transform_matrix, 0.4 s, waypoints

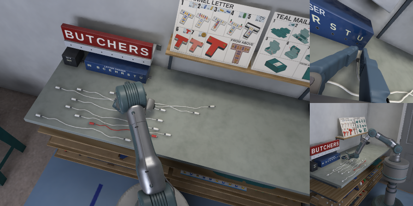R 750 165 46, 89 -26 -38, -21 -96 19, 10. Base. Camera -201 45 1255, 57 1 -82, 12 -99 7
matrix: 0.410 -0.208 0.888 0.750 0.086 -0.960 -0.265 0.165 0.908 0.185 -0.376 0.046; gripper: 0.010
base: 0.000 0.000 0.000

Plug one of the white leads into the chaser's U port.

matrix: 0.409 -0.200 0.890 0.763 0.087 -0.963 -0.256 0.167 0.908 0.182 -0.377 0.037; gripper: 0.000
